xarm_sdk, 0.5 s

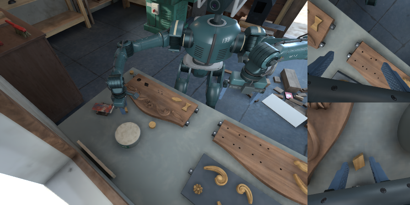R 521 -412 26, -1 -1 -100, 98 20 -1, 47. L 480 103 201, 0 0 -100, 0 100 0, 110. Base. Camera 939 -119 697, -58 -17 -79, -24 97 -3
right.set_servo_cartesian([521.3, -411.7, 26.1, -179.3, 0.5, 101.7])
right.set_gripper_position(364)
left.set_servo_cartesian([480.3, 103.2, 201.0, -180.0, 0.0, -180.0])
left.set_gripper_position(850)
base.move(0.0, 0.0, 0.0)

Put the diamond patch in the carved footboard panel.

right.set_servo_cartesian([521.4, -411.9, 18.6, -179.3, 0.5, 101.7])
right.set_gripper_position(55)
base.move(0.0, -0.2, 0.0)
